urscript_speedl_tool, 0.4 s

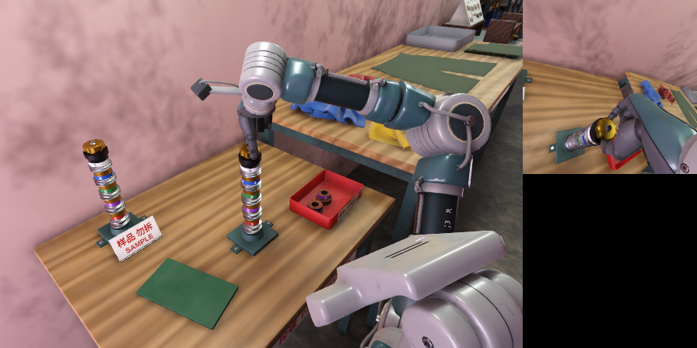R -30 345 611, 0 100 2, -16 -2 99, 23, tips 10 19 124, 15 70 125, 7 45 63, -10 43 56, -22 41 51. Camera 619, -1 56 83, 100 1 0

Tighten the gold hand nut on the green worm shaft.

speedl(in_tool([0.001, 0.000, 0.002, 0.00, 0.00, 0.00]), a=5)
rq_move(189)
set_thumb([-0.033, -0.058, 0.012])
set_index([-0.009, 0.058, 0.017])
set_middle([0.000, 0.000, 0.000])
set_ring([0.000, 0.000, 0.000])
set_little([0.000, 0.000, 0.000])
